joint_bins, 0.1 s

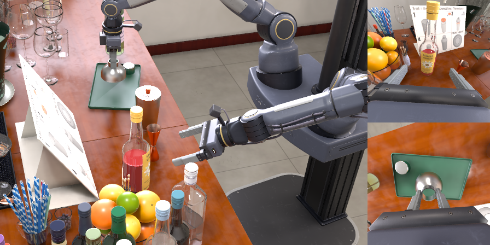R joints 8 50 -32 61 7 64 -12, 564 -450 105, 1 0 -100, 30 95 0, 37. L joints 42 41 47 106 18 -2 -78, 605 156 196, 71 -50 -49, -57 -82 0, 110. Torso joints 483. Base. Camera 1232 1271 1294, -39 -68 -62, -89 45 6

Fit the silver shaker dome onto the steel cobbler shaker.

117 121 128 137 124 127 130 64 128 128 128 128 128 128 128 255 128 128 128 128
